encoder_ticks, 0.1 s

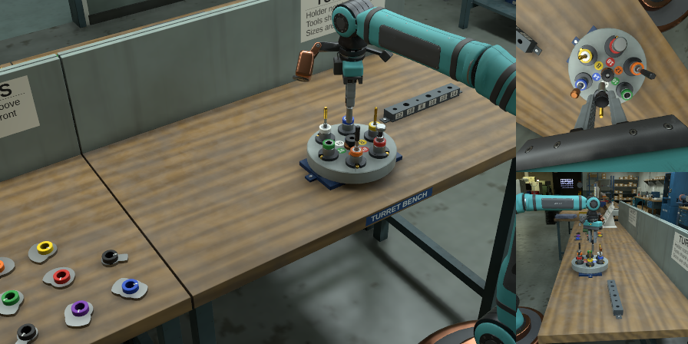R joints -11 -3 94 0 89 -49, 615 109 188, 1 0 -100, -87 50 -1, 23. Base. Camera -675 1038 1102, 72 -37 -59, -47 -88 -3
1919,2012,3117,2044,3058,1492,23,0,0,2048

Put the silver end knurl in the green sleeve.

1852,2009,3120,2048,3058,1560,0,0,0,2048
